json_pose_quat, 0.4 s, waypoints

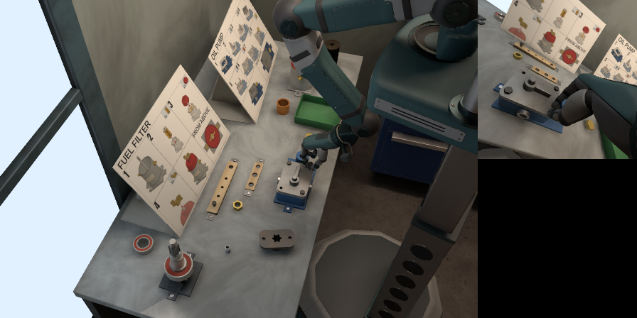R 283 82 72, 2 15 -99, 100 7 3, 0, tips 16 37 123, 16 56 125, 7 44 66. Camera -69 938 1207, 37 -52 -77, -83 -56 -2
{"arm": {"position": [0.283, 0.082, 0.072], "rotation": [0.044, -0.679, -0.731, -0.060], "gripper": 0.000, "thumb": [0.016, 0.037, 0.123], "index": [0.016, 0.056, 0.125], "middle": [0.007, 0.044, 0.066]}}

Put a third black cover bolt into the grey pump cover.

{"arm": {"position": [0.282, 0.084, 0.072], "rotation": [-0.009, -0.594, -0.804, -0.010], "thumb": [0.016, 0.039, 0.123], "index": [0.016, 0.054, 0.124]}}
